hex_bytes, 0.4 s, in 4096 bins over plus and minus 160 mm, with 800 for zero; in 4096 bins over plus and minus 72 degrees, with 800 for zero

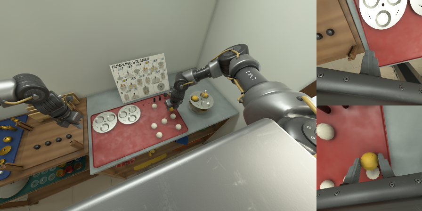R 94 686 472, -8 98 20, 93 0 37, 40. L -423 559 264, 0 100 0, 99 0 -14, 0. Base. Head -22 54. Camera 745, 0 81 58, 100 0 0

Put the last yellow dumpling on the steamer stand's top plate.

7CA94C652800800800B0A800800800800800800FEE800800800800800
